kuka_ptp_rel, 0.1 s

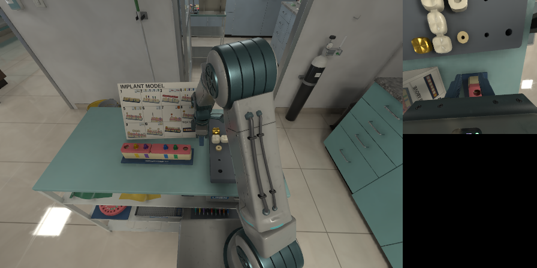R joints -24 29 -8 111 7 41 -76, 508 140 125, -1 1 -100, -100 4 1, 36. Torso joints 587. Base. Camera 2 149 736, 66 -1 -75, -2 -100 0

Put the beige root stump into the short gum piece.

PTP_REL {A1 2.31, A2 -0.03, A3 0.04, A4 0.78, A5 -0.01, A6 -0.76, A7 -2.33}
